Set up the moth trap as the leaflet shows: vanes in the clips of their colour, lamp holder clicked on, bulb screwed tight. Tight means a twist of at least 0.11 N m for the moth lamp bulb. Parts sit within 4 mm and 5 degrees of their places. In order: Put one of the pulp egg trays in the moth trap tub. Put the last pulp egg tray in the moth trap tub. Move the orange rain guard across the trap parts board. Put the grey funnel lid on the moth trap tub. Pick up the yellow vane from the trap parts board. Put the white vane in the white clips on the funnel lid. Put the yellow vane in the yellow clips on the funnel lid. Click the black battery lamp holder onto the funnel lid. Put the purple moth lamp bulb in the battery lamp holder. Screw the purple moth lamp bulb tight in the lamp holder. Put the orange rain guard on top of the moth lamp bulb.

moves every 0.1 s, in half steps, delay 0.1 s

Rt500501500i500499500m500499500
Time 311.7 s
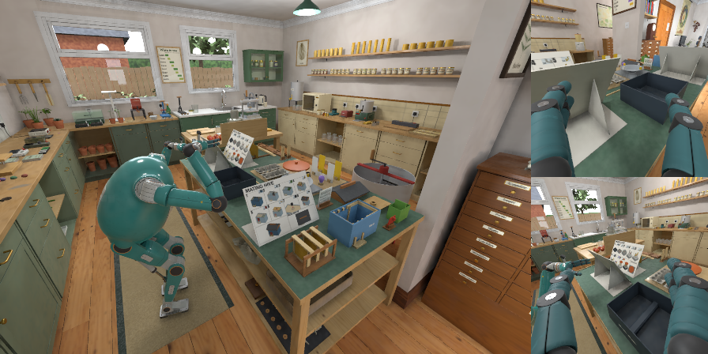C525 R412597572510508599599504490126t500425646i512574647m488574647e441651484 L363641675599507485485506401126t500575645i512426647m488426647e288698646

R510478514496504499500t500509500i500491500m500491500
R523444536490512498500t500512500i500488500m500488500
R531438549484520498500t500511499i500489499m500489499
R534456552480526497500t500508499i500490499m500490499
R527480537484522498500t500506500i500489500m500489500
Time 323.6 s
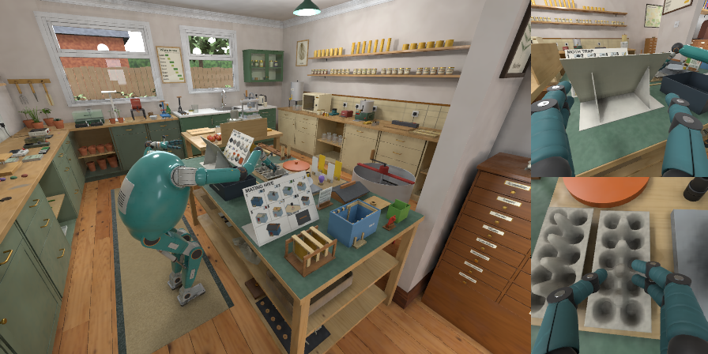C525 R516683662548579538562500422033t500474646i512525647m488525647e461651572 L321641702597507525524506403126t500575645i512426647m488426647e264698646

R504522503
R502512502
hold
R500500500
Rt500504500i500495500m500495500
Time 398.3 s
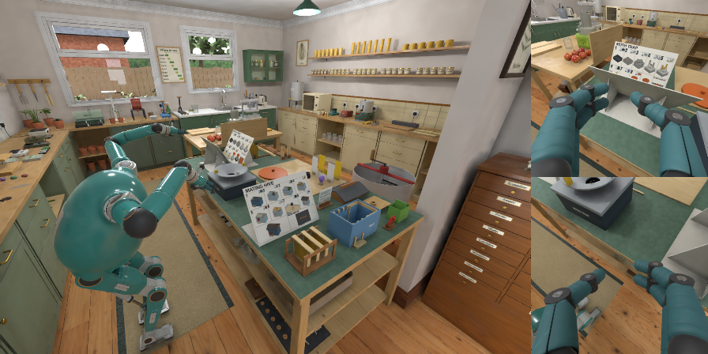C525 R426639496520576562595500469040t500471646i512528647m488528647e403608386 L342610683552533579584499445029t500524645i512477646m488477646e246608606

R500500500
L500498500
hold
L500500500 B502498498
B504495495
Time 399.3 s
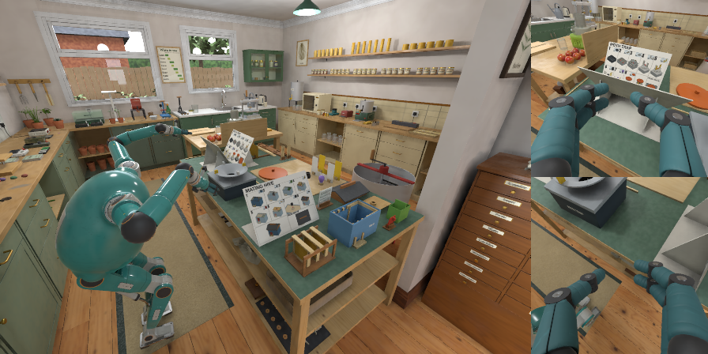C525 R431638490522576561594500466040t500471646i512528647m488528647e405608381 L353610680554533577582499443029t500524645i512477646m488477646e255608605

B513481483
B515479481
B516476479
B517474478
B518473476
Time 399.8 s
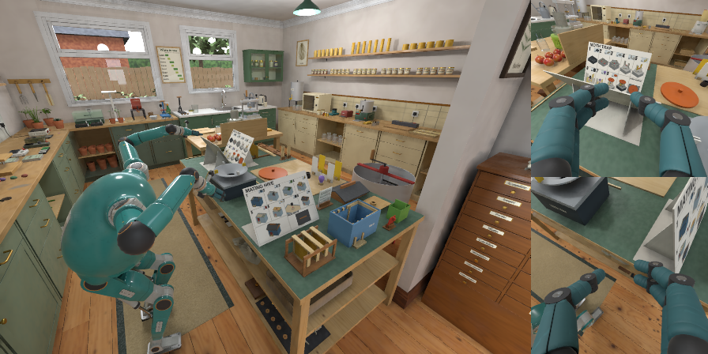C525 R444639473527576559591500459040t500471646i512528647m488528647e411608365 L381610669560533573577500437029t500524645i512477646m488477646e280608601

B519471474
B521469472
B522467471
B523465470
B523464469
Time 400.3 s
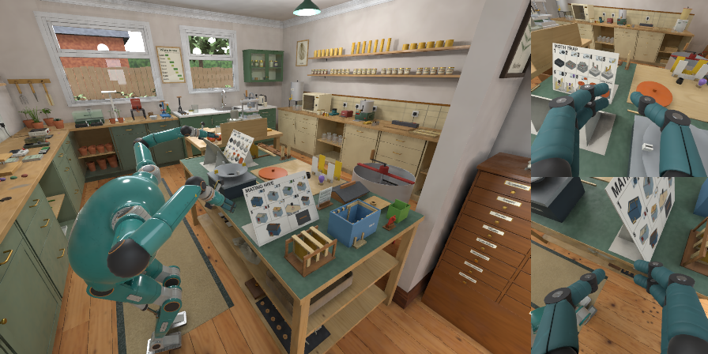C525 R460639449533576556586500449040t500471646i512528647m488528647e416608345 L417610650567533566570500429029t500524645i512477646m488477646e310608593

B524463468
B525463467
B525462466
B526460465
B526459465
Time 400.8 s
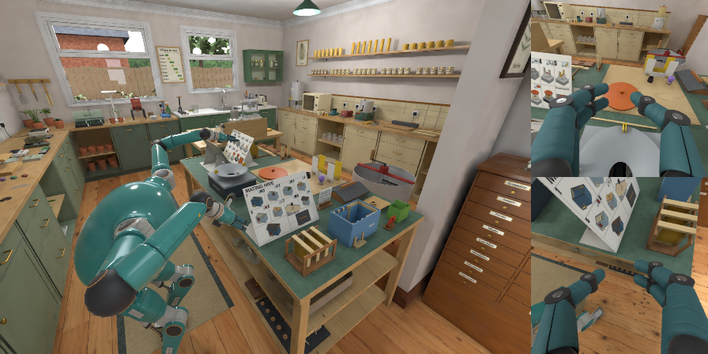C525 R475639419539576552579500439040t500471646i512528647m488528647e419608320 L458610623575533557561499421029t500524645i512477646m488477646e346608580

B527460465
B527460464
B527459464
B526459464
B526459465
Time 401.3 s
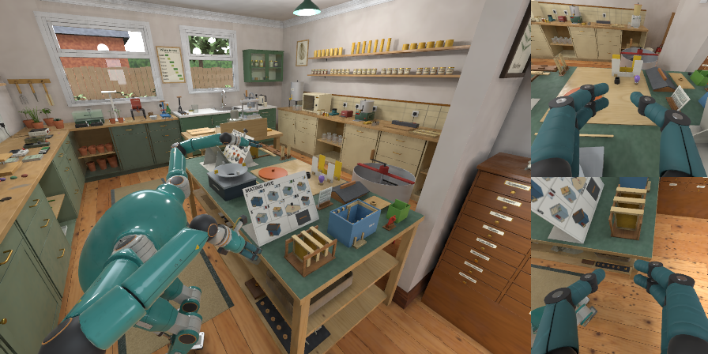C525 R488639383546576546570501429040t500471646i512528647m488528647e418608293 L499610588582533547550500413029t500524645i512477646m488477646e381608560

B527459465
B527460465
B526461465
B525462466
B524462467
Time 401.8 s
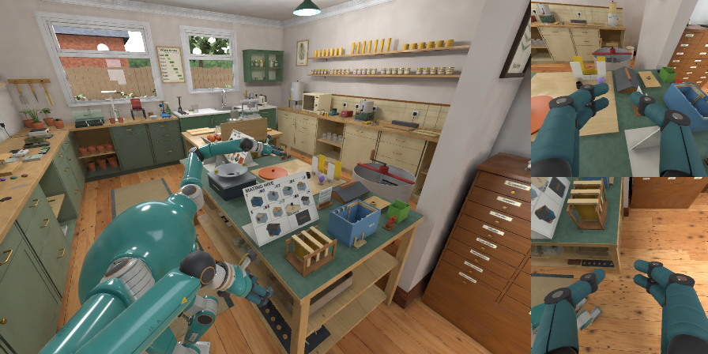C525 R496639347552576540560501420040t500471646i512528647m488528647e414608267 L533610548587533535538500407029t500524645i512477646m488477646e413608537

B524463468
B523465469
B523466470
B522468472
B520469473
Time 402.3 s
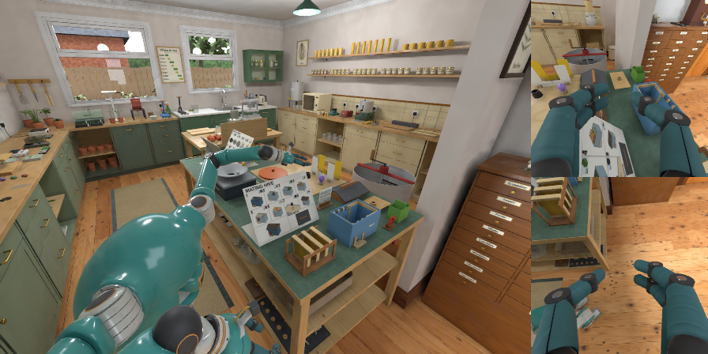C525 R498639314556576533550501414040t500471646i512528647m488528647e408608245 L559610510591533525526500404029t500524645i512477646m488477646e438608513

B519471474
B518473476
B517475478
B516477480
B514479481
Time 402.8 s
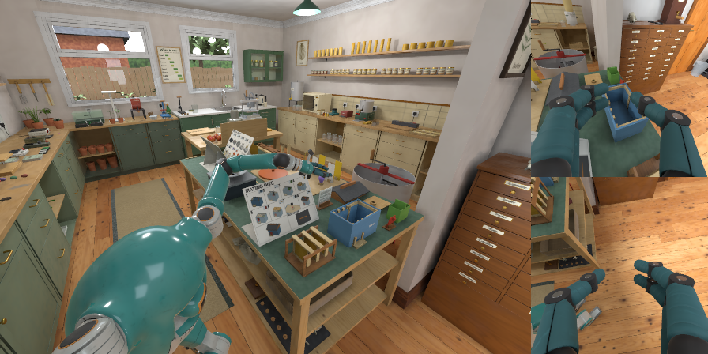C525 R497639288559576528542501409040t500471646i512528647m488528647e402608229 L576610478593533516518500402029t500524645i512477646m488477646e455608493

B513481483
B511483485
B510486488
B508488490
B506491492
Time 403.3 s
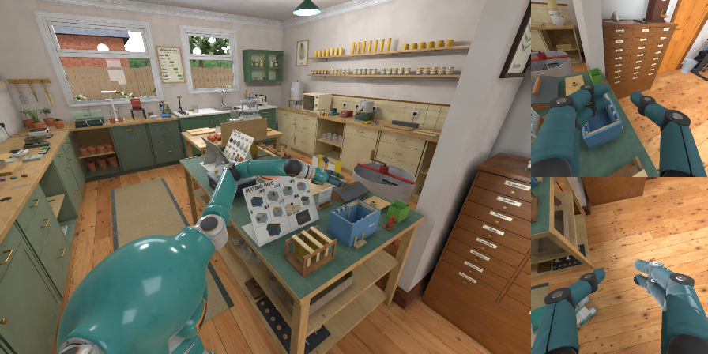C525 R495639272560576524537501407040t500471646i512528647m488528647e397608219 L585610457594533511512500401029t500524645i512477646m488477646e465608480

B505493493
B503496496
B502498498
B503499502
B508498506
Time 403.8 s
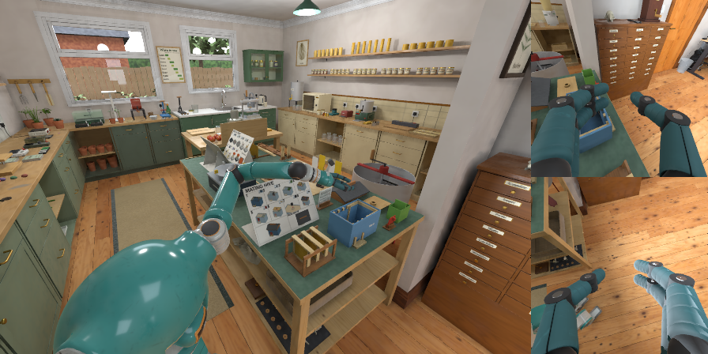C525 R495639268561576523535501406040t500471646i512528647m488528647e396608216 L588610451594533509510500401029t500524645i512477646m488477646e467608477

B514495510
B521493515
B528492520
B535490524
B540489528
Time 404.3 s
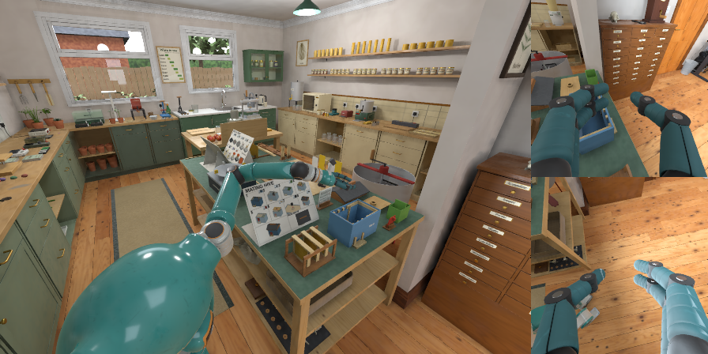C525 R508638266560576527540500408040t500471646i512528647m488528647e416608208 L591609454593533514516499401029t500524645i512477646m488477646e470608472

B545487532
B550486536
B554485538
B559484541
B562484544
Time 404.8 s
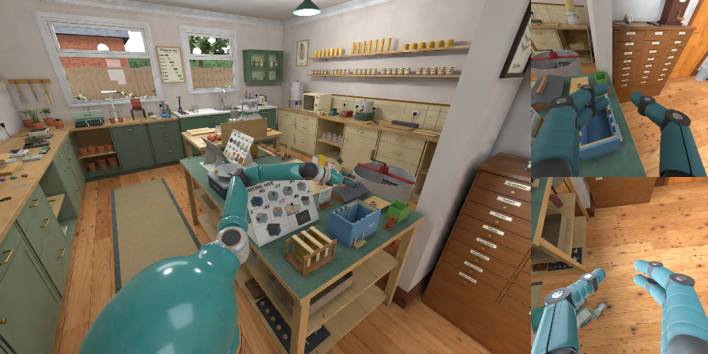C525 R542638263555576534552500415040t500471646i512528647m488528647e459608193 L599610460591533527528500404029t500524645i512477646m488477646e477608462

B565483547
B567483548
B569482548
B569482549
B569482549
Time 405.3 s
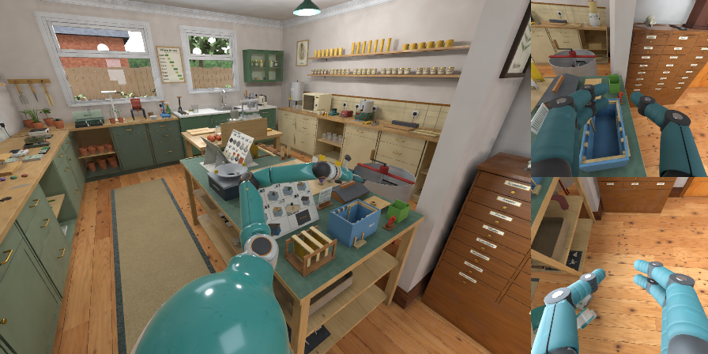C525 R587639267548576543566501425040t500471646i512528647m488528647e520608183 L609610471584533542545500411029t500524645i512477646m488477646e488608451

B569482549
B568482548
B567482547
B565483546
B561484544
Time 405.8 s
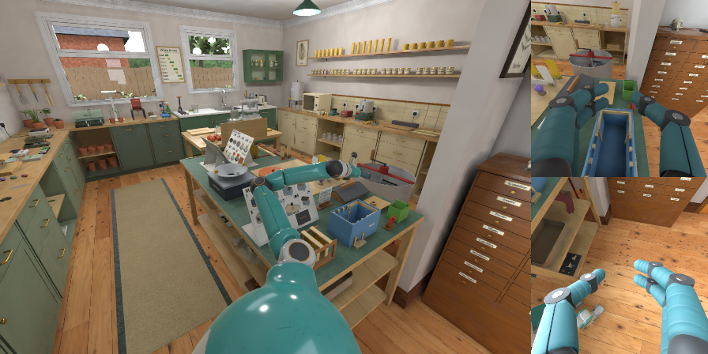C525 R633639279539576552579501439040t500471646i512528647m488528647e581608185 L616610484575533557561500420029t500524645i512477646m488477646e501608443

B557485541
B553485538
B549486534
B544488531
B538489528
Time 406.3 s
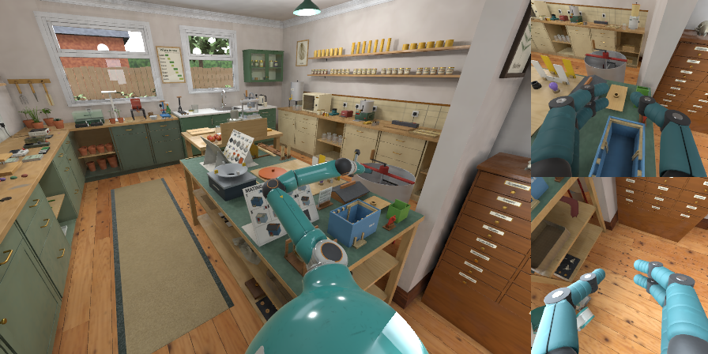C525 R667639295532576557587501451040t500471646i512528647m488528647e627608193 L621610495566533567572500430029t500524645i512477646m488477646e512608438

B532491524
B527492519
B520494514
B513496509
B507498505
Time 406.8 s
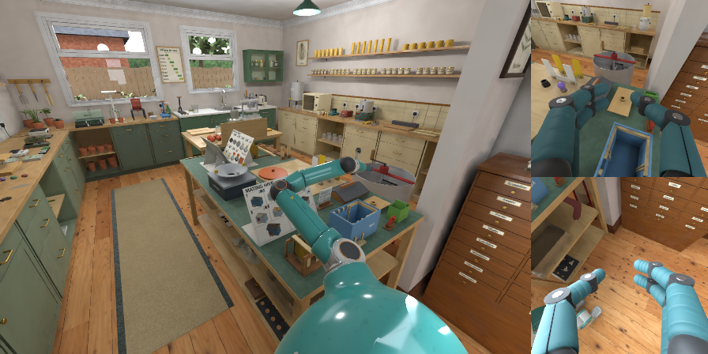C525 R683639305527576559591501458040t500471646i512528647m488528647e648608200 L622610501561533572577500436029t500524645i512477646m488477646e517608436

hold
hold
hold
hold
hold
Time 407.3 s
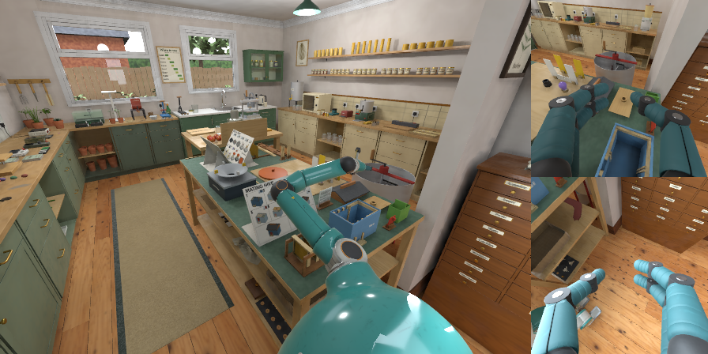C525 R684639306527576559591501458040t500471646i512528647m488528647e649608200 L622610502560533572577500436029t500524645i512477646m488477646e517608436

hold
B504500502
B511500505
B519500508
B526501511
B532501514
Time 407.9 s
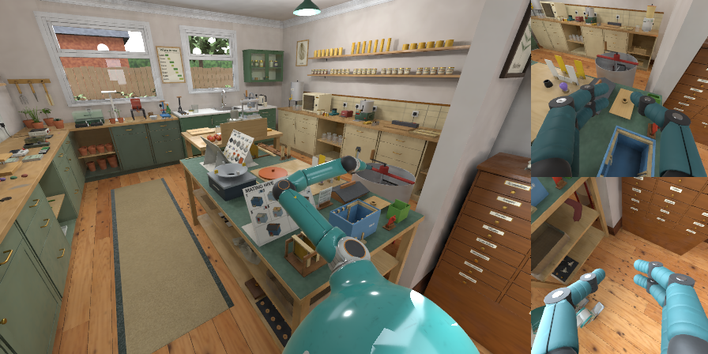C525 R690639311526576560592500460040t500471646i512528647m488528647e658608205 L624610506559533574578500438029t500524645i512477646m488477646e521608438

B538501517
B545501520
B551501522
B556501524
B560502526
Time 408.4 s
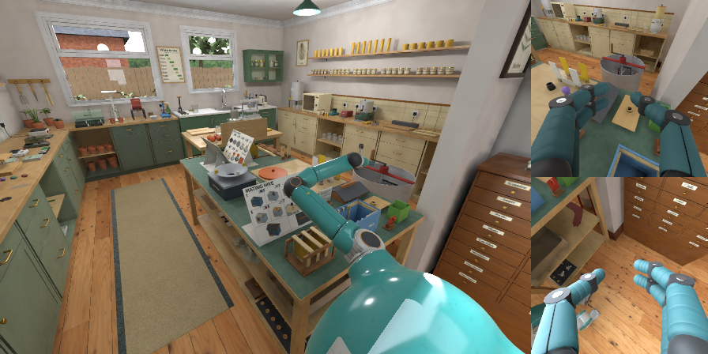C525 R713639332521576562594500467040t500471646i512528647m488528647e689608223 L631610521553533578583500444029t500524645i512477646m488477646e534608445

B563502528
B566502529
B569502531
B571503532
B571503531
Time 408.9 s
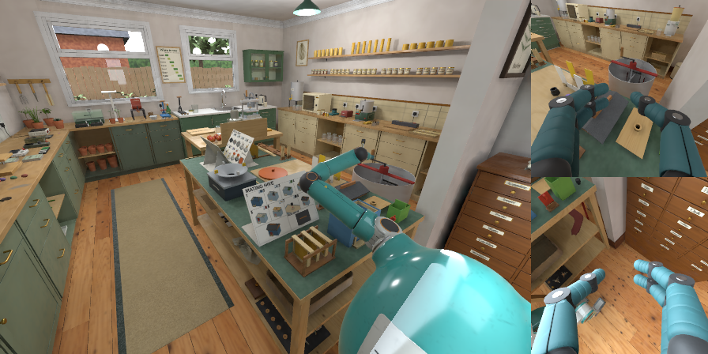C525 R742639365514576564598501478040t500471646i512528647m488528647e731608255 L640610543544533584589500454029t500524645i512477646m488477646e552608457

B571503531
B571502531
B570502531
B568502530
B565502529
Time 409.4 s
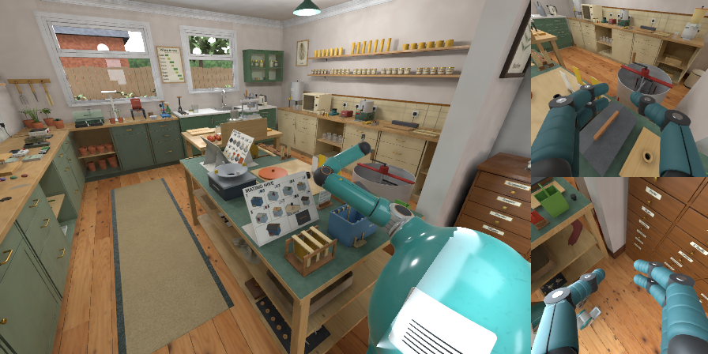C525 R769639403506576565599501490040t500471646i512528647m488528647e770608292 L647610568534533588594500465029t500524645i512477646m488477646e569608472

B562502527
B557502525
B552502523
B547501521
B541501519
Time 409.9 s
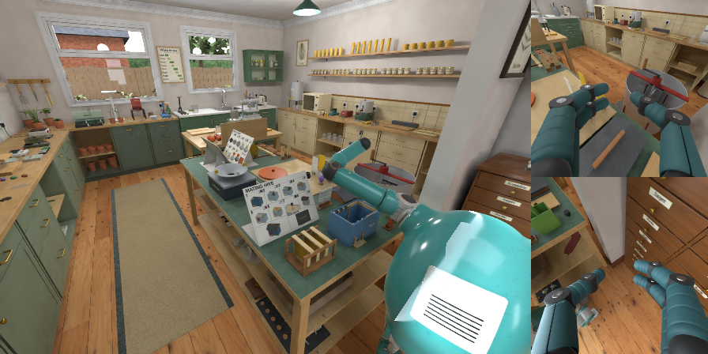C525 R786639436500576565600501499040t500471646i512528647m488528647e798608325 L649610588525533591596500473029t500524645i512477646m488477646e581608485

B535501516
B529500513
B522500509
B515500506
B507500503
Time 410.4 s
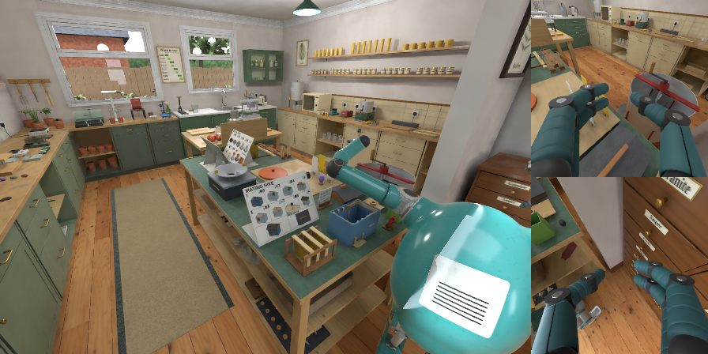C525 R794639451497576565600501504040t500471646i512528647m488528647e811608341 L650610598521533592597500478029t500524645i512477646m488477646e587608492

hold
hold
hold
hold
L501504504500498500500
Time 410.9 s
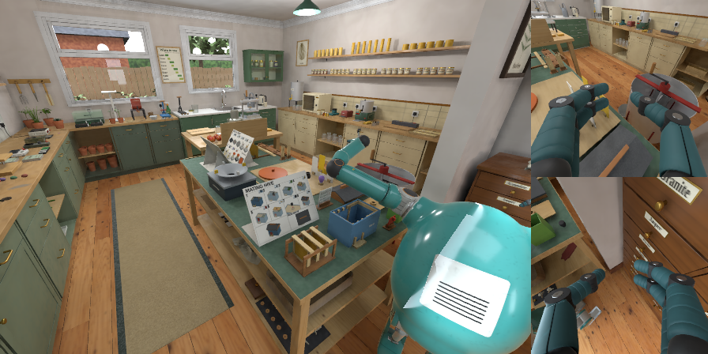C525 R794639451497576565600501504040t500471646i512528647m488528647e811608341 L650610598521533592598500478029t500524645i512477646m488477646e587608492

L500512516496490499500
L499526532494480499500
L500538551490472500500
L500544563488466500500
L499546571488464500500
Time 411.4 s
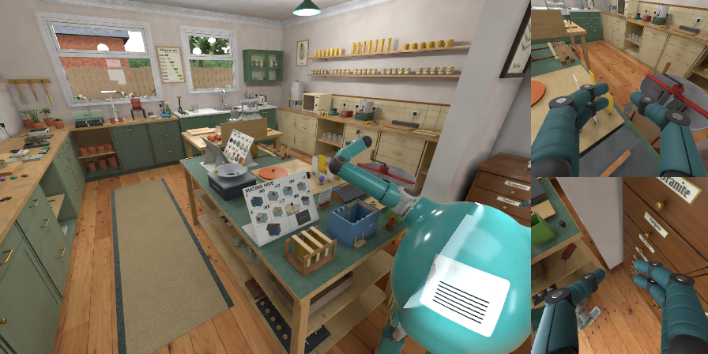C525 R794639452497576565600500504040t500471646i512528647m488528647e811608341 L649617608503540592600498498030t500524645i512477646m488477646e595608503

L498546575488464500500
L498548575488464500500
L500550577490464500500
L498556577490464500500
L498560575490464500500
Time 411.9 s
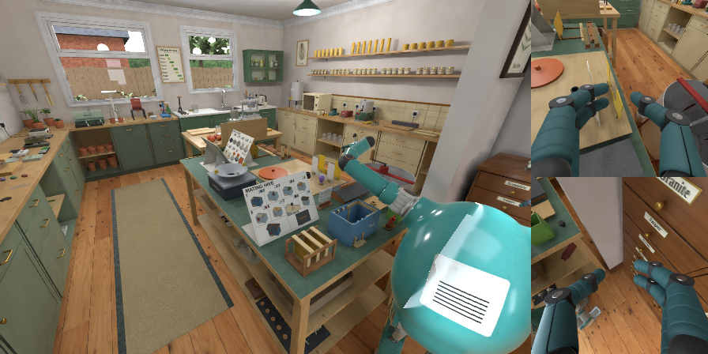C525 R794639452497576565600500504040t500471646i512528647m488528647e811608341 L648632629473550582595500531030t500524645i512477646m488477646e616614524

L498564566490466500500
L499566557490468500500
L499562542492472501500
L500554528494478499500
L500534516496486499500
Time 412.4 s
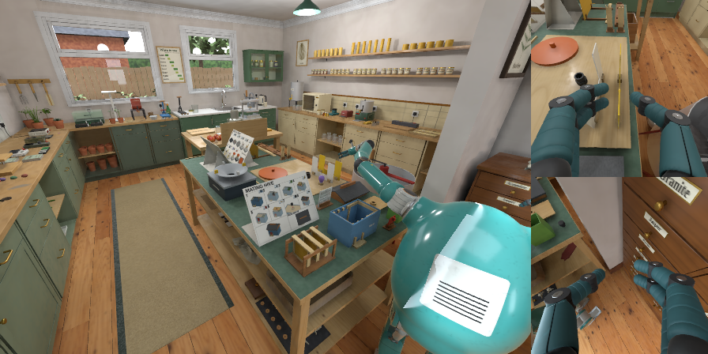C525 R794639452497576565600500504040t500471646i512528647m488528647e811608341 L648649642453557567583504556030t500524645i512477646m488477646e643623535

L499514506
hold
hold
L495518503t500498500i500501500m500501500
L493538507502502500500t500495500i500505500m500504500
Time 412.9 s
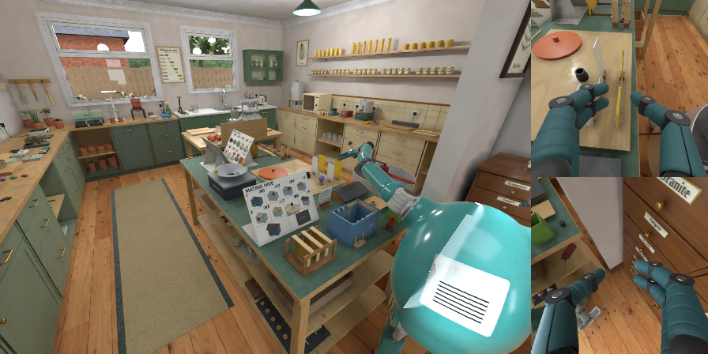C525 R794639451497576565600501504040t500471646i512528647m488528647e811608341 L647652642451557566582504558029t500524645i512477646m488477646e646625536

L493542509
L493532507t500497499i500502499
L497526506500500500500t500490497i500507498m500508498
L497524506t500497500i500502500m500502500
L497524506t500494498i500505499m500504499
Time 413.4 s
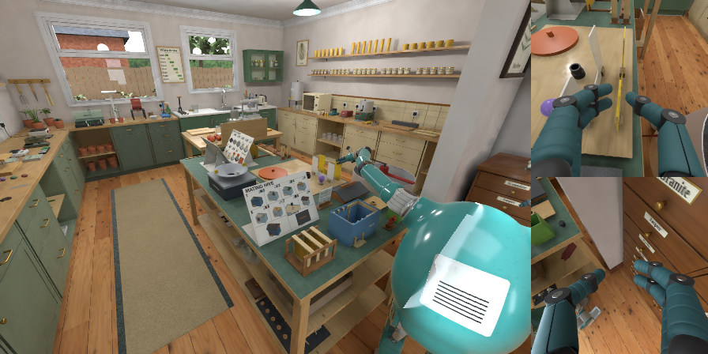C525 R794639452497576565600501504040t500471646i512528647m488528647e811608341 L645661644451557566582504557013t500514644i512484645m488484645e647629536

L495522505t500505501i500498501m500498501
Lt500505501m500498501
L500504500t500505502i500497501
hold
Lt500496500i500504500m500505500
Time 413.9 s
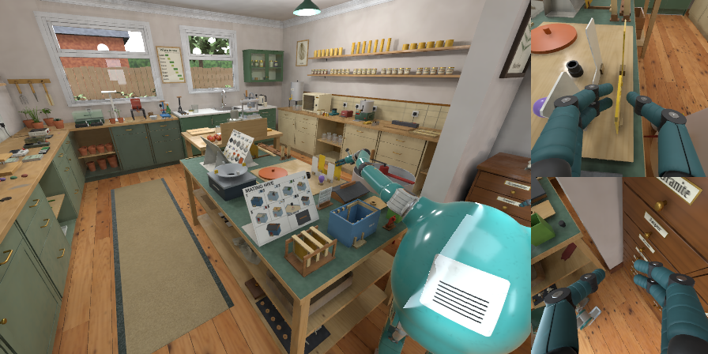C525 R794639452497576565600501504040t500471646i512528647m488528647e811608341 L645664645451557566582504557019t500519645i512483646m488483647e647631536

Lt500495500m500505500
Lt500495500i500504500m500505500
Lt500496500i500504500m500505500
Lt500495500i500504500m500505500
Lt500495500i500504500m500505500
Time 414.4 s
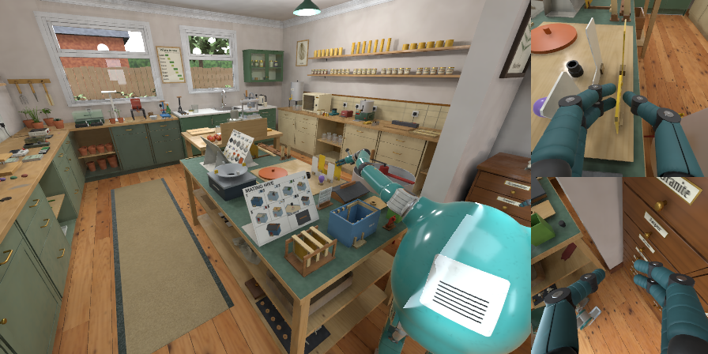C525 R794639452497576565600501504040t500471646i512528647m488528647e811608341 L645664645451557566582504557005t500512645i512489646m488490647e647631536

Lt500495500i500504500m500505500
Lt500495500i500504500m500505500
Lt500501500i500504500m500500499
Lt500494497i500504498m500506497
Lt500481489i500513493m500516492
Lt500470481i500521488m500524487
L500500500t500468478i500523487m500526485
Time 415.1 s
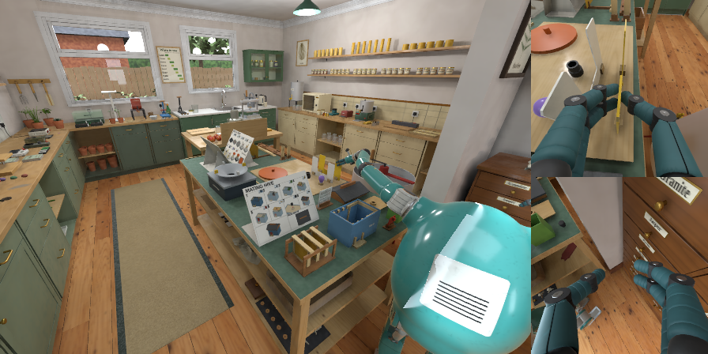C525 R794639452497576565600501504040t500471646i512528647m488528647e811608341 L645664645451557566582504557000t500507645i512493646m488493646e647631536

Lt500469479
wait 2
L500486500i500523487
L500470500
L500450498
L505440493
